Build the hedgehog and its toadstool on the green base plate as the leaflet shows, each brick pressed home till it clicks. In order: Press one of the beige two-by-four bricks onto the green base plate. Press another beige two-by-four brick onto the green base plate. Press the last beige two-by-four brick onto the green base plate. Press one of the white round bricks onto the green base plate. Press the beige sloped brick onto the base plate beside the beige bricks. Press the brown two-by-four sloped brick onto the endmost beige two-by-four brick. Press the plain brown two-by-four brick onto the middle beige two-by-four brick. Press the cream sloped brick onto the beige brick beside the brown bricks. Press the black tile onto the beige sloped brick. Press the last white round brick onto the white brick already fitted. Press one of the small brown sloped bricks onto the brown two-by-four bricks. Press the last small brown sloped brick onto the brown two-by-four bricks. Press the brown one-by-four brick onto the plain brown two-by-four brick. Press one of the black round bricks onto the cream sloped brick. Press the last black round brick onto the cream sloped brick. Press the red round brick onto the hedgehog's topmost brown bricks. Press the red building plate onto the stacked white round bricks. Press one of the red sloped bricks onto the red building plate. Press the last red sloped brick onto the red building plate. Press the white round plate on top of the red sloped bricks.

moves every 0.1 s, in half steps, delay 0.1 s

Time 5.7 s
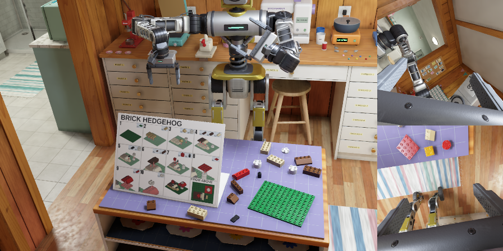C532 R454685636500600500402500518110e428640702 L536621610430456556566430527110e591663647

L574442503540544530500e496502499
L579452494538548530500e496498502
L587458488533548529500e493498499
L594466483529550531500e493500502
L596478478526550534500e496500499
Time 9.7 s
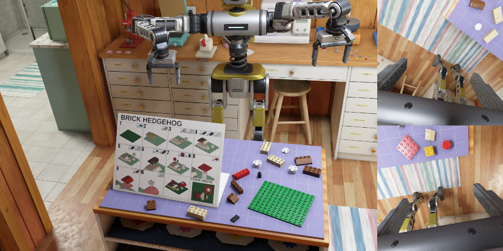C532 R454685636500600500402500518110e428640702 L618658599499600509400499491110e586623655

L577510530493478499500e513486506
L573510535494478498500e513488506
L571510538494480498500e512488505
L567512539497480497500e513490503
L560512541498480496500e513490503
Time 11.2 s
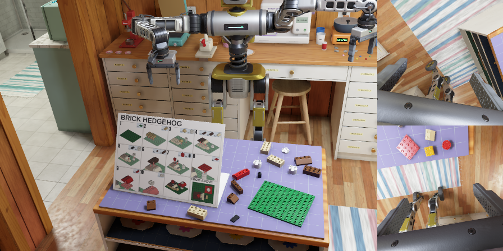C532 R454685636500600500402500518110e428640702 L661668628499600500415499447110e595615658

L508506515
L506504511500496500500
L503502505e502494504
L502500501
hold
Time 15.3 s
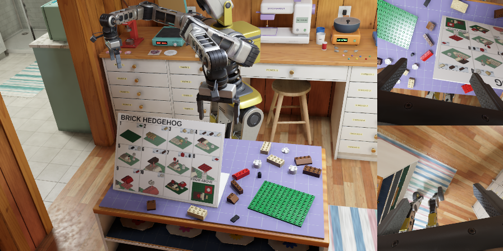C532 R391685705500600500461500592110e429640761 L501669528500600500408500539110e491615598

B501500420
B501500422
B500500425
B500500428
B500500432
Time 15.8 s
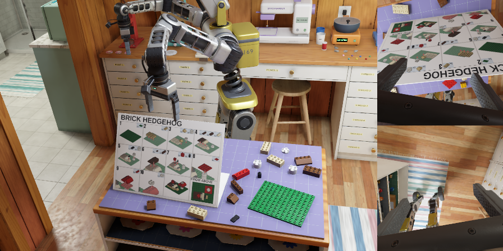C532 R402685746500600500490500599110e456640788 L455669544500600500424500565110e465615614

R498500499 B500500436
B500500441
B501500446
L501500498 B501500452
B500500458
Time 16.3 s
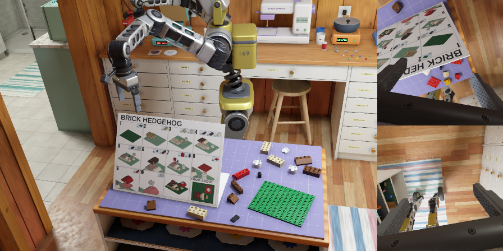C532 R419685774500600500513500599110e482640803 L424669566500600500441500581110e450615632

L501500498 B500500464
B500500471
R498500499 L501500498 B500500478
L501502498500498500500 B500500484
R498500496 L503500497 B500500491
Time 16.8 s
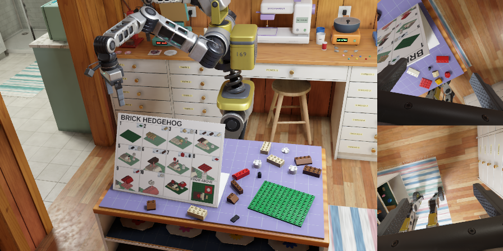C532 R430685787500600500525500597110e497640808 L411669579500600500451500587110e443615643

L501500498
hold
hold
hold
L508500491500498500500
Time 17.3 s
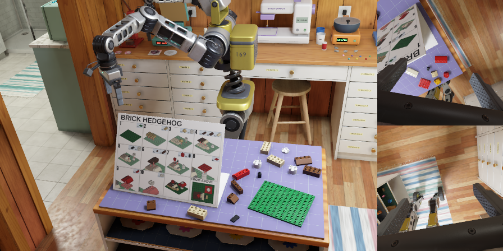C532 R431685787500600500526500597110e499640809 L410669579500600500451500587110e442615644

L520500477500494500500
L537502455501490498500
L552502437503486497500
L564502423504482498500
L572502414503480500500
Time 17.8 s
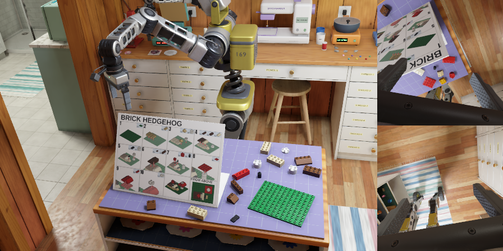C532 R431685787500600500526500597110e499640809 L418669570501600501445500583110e443614637

L576502410501478498500
L574502408503478497500
L574502408504478498500
L576502410504478498500
L576502410503478500500
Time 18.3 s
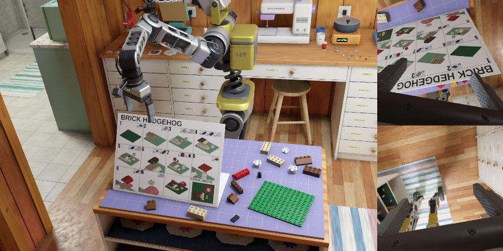C532 R431685787500600500526500597110e499640809 L440670543502600506427498569110e447614614

L573502410501480498500
L565502419501482498500
L556502432501484498500
L541502453501488498500
L523502470500492500500
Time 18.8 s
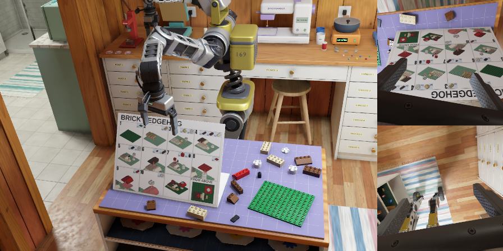C532 R431685787500600500526500597110e499640809 L458670522502600509416497555110e459618590

L509500487
L503500497500500500500
hold
hold
L504510495
L508522491496498502500
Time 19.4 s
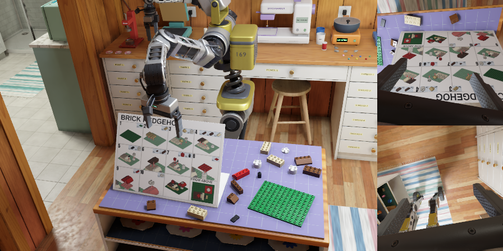C532 R431685787500600500526500597110e499640809 L461670519502600509415497553110e462620586

L514546483495498503500
L522564477492498503495
L530584468490496505500
L533594465488496505492
L534600464488496505500
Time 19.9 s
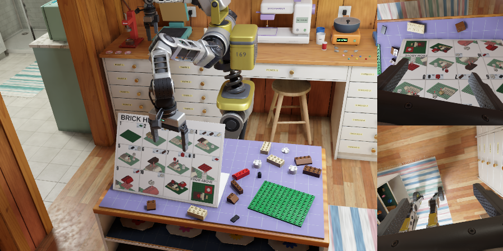C532 R431685787500600500526500597110e499640809 L465685514499600503414497551105e462624584

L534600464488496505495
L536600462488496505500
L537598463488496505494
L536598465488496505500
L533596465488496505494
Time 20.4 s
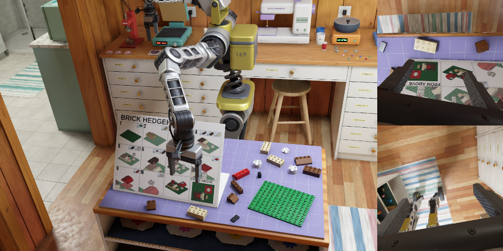C532 R431685787500600500526500597110e499640809 L475712504494599492412499548088e467635575

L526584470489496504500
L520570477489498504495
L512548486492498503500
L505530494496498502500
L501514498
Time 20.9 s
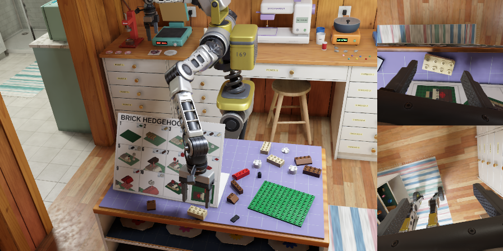C532 R431685787500600500526500597110e499640809 L482734497491598482411500546077e475646569

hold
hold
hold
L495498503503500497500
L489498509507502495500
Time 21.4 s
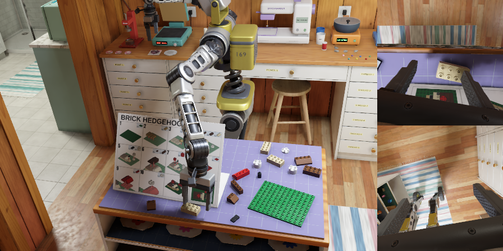C532 R431685787500600500526500597110e499640809 L482736497491598482411500545077e476646568

L479498519512504495500
L473500525515502495500
L480504520514502493500
L487506512508502494500
hold
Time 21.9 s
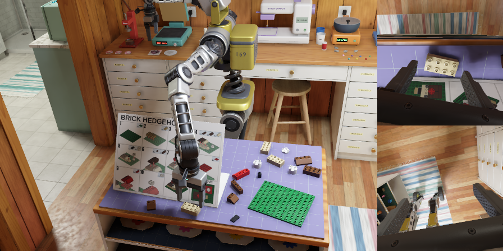C532 R431685787500600500526500597110e499640809 L477736501496600493412500547077e474647569

hold
L500500500502500501500
hold
hold
L500508500
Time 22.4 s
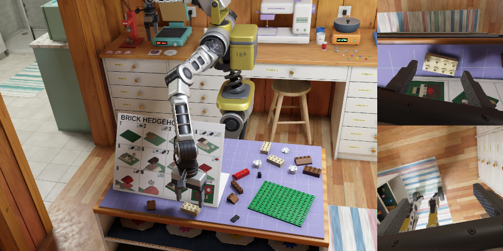C532 R431685787500600500526500597110e499640809 L477736502497600494412500547077e474648569

L500516500
L500526500
L500532500
L502528501
L500520500
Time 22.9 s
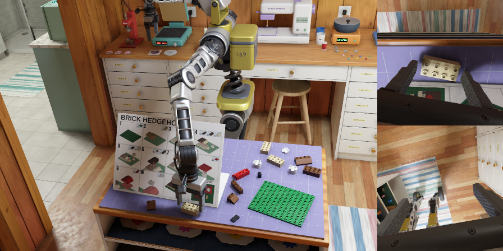C532 R431685787500600500526500597110e499640809 L476741502497600494412500547077e477651567

hold
hold
L500500500
L500502500500500500460
L500502500500500500460
L500500500500500500460
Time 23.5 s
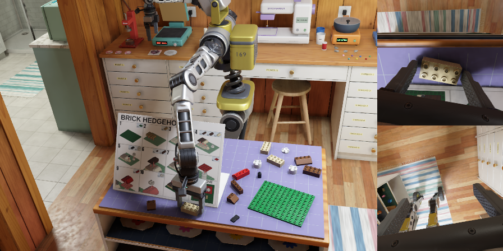C532 R431685787500600500526500597110e499640809 L476744502497600494412500547072e478652567

L500500500500500500490
L500500500500500500490
L500500500500500500490
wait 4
L500486500
L500470500500496500500
L500450503500480500500
L502436504500462500500
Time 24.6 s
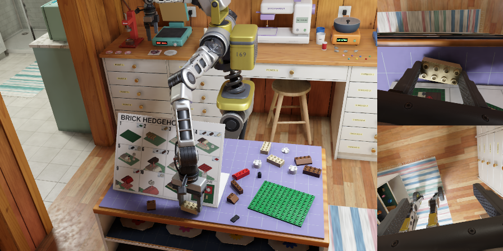C532 R431685787500600500526500597110e499640809 L477741501497600494411500546063e476650568

L500428503500452500500
L500432503501454498500
L500450503501466498500
L502470501500478500500
L502486501500490500500
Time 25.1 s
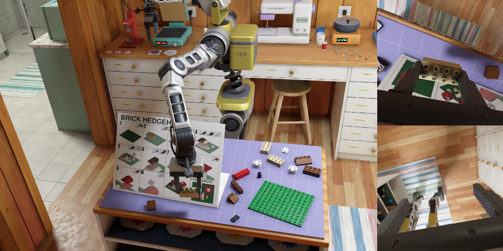C532 R431685787500600500526500597110e499640809 L477725502499600493401500513063e469642572

hold
hold
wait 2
B499500500
B493500500
B481500499
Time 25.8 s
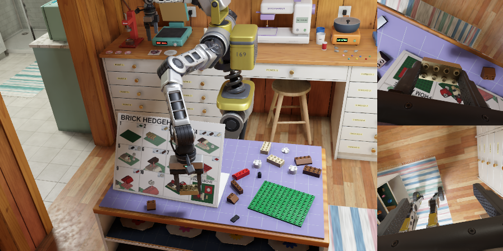C532 R431685787500600500526500597110e499640809 L477722503500600493400500506063e468641573

B467500497
B455500496
B447500496
B442500496
B440500496
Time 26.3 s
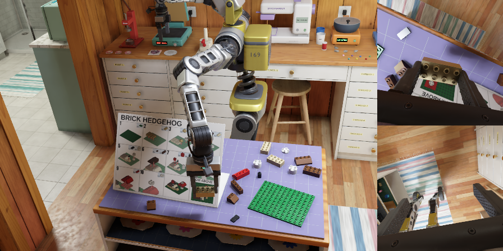C532 R447685784500600500526500596110e519640804 L491722499500600493400500507063e485641569

B440501496
B445501496
B452500496
B463500497
B475500498
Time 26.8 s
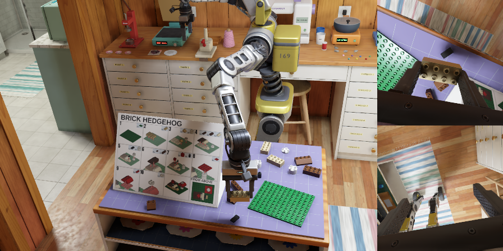C532 R482685776500600500528500596110e551640796 L521722490499600493400500509063e514641561

B488500499
B493500500
B486500501
B472500502
B459500503
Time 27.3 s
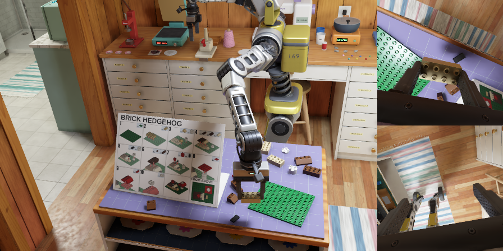C532 R490686774500600500528500596110e560640793 L529722488500600493400501509063e522641559

B449500503
B442500504
B439499504
B439499504
B443500503
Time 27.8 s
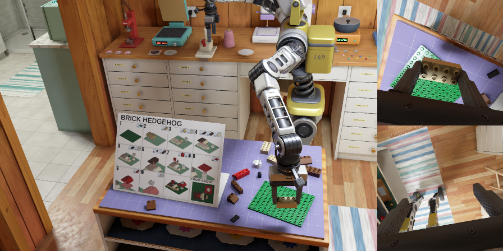C532 R517685765500600500527500596110e585640785 L559722479500600493400500508063e551641550

B450500503
B459500503
B471500502
B484500501
hold
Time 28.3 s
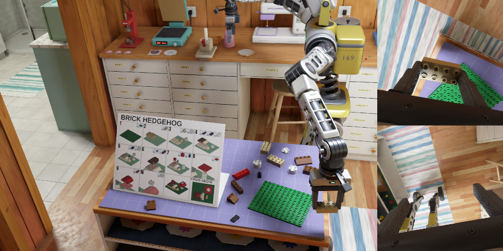C532 R541685757500600500526500597110e609640778 L586722472499600493400500507063e577641543

hold
hold
hold
hold
hold
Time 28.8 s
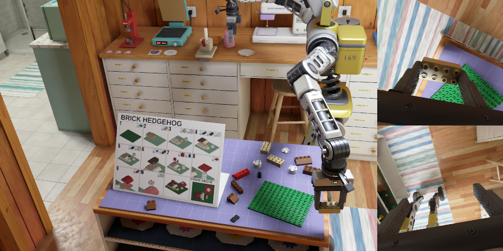C532 R541685757500600500526500597110e610640778 L587722472500600493400500507063e578641542

hold
R500504500 L500504500
R500516500e500516500 L500516500e500516500
R500532500e500534500 L500532500e500532500
R500540500e500542500 L500540500e500540500
R500534500e500536500 L500534500e499536502
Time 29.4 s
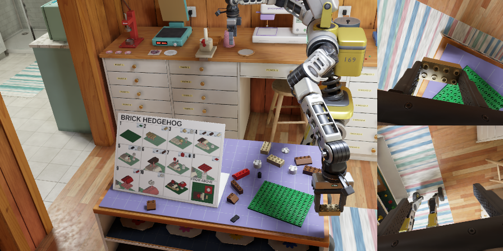C532 R542689756500600500526500597110e610644778 L587726472500600493400500507063e578645542

R500522500e500524500 L500522500e499524502
hold
R500500500
hold
hold
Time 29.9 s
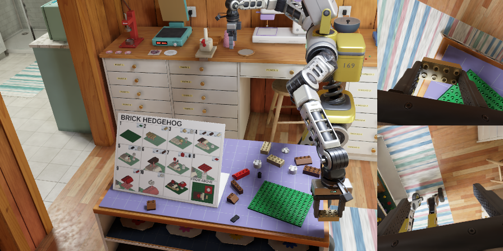C532 R542694756500600500526500597110e610649778 L587731472500600493400500506063e578650542

L496500507500494500500
L489502519500486500500
L476502537500472500500
L466502555500460500500
L457502568500450500500
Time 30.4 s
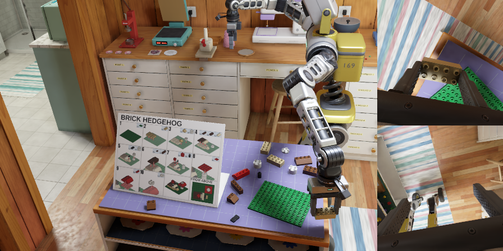C532 R542694756500600500526500597110e610649778 L584731476500600493400500495063e574648546

L452504577500442500500
L449506580501440498500
L448506582503440500500
L449508580502440501500
L453512576500442500500
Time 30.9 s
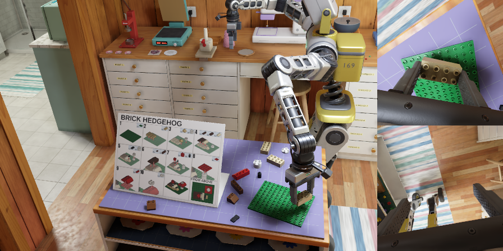C532 R542694757500600500526500597110e610649778 L571733497504600494417500445063e558642562

L464522559501450498500
L476532540503460500500
L486532519502476501500
L495526506500490500500
L500514500500496500500
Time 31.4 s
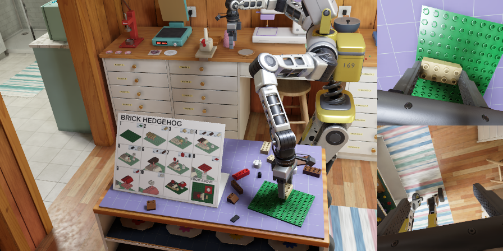C532 R542694756500600500526500597110e610649778 L562739511506600497446500416063e550645573

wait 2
L500500500
hold
L500502500500502500500
L500502500
L499504502
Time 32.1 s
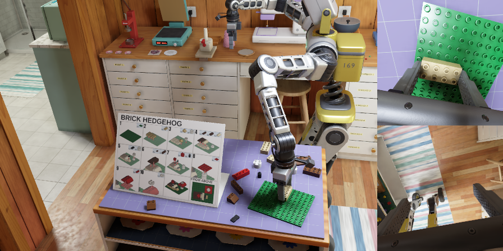C532 R542694757500600500526500597110e610649778 L562741511506600497447500415063e550646573

L499504502
L500504500
L500504500
L500510500
L500516500
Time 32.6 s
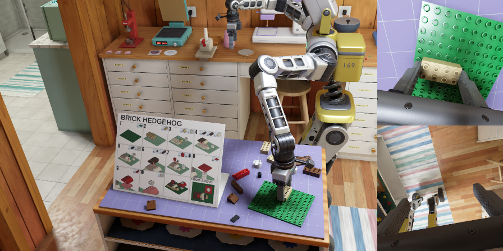C532 R542694757500600500526500597110e610649778 L562742511506600496447500415063e550647572

L500522500
L500528500
hold
hold
hold
L500512500
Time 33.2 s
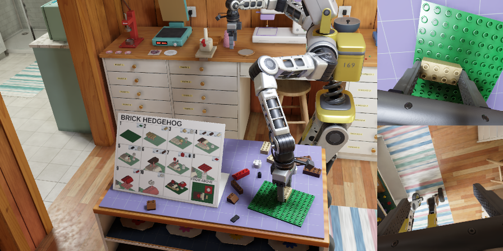C532 R542694757500600500526500597110e610649778 L562743511506600496447500415063e550648572

L500504500500500500510
L500502500500500500508
L500500500
hold
hold
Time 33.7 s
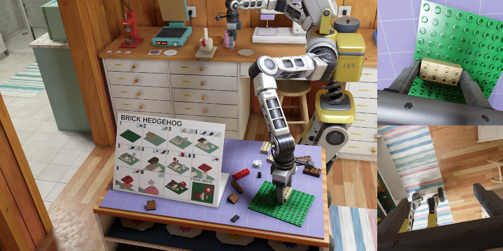C532 R542694757500600500526500597110e610649778 L562743511506600496447500415071e550647572

hold
L500488500
L500474503
L499458513
L498448530502498501500
L496460563502496501500
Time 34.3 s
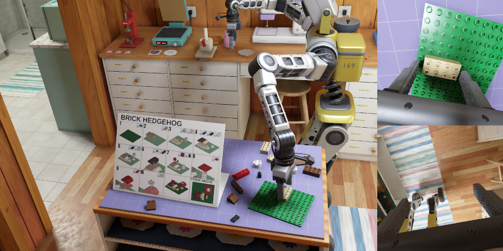C532 R542694756500600500526500597110e610649778 L562737512506600496447500415071e550644575

L495480594502494501500
L493494608503494503500
L494500611503494503503e500462579
L495502612502494501500e506464582
L495500612502494501500
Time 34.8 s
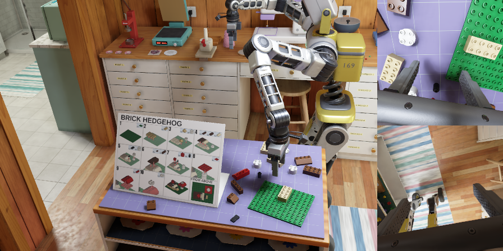C532 R542694757500600500526500597110e610649778 L560732537504600498452500412074e548633594

L494500611503494503500
L494500611503494503500
L494502611503494503500
L493504605503494503503
L495512588502494501500e525490566
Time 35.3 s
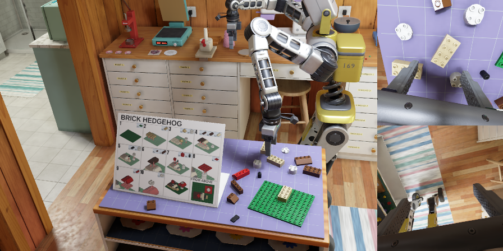C532 R542694756500600500526500597110e610649778 L559732568501600499457500410074e552626619

L496520568502496501500
L499524541502496501500
L500524518
L500514506
L499504502
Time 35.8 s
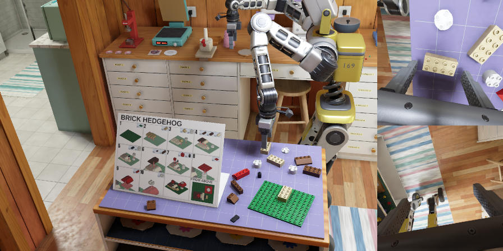C532 R542694757500600500526500597110e610649778 L558737584500600499461499408077e555627631

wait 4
L498500499
hold
hold
hold
L499506502
L497514500502502501500
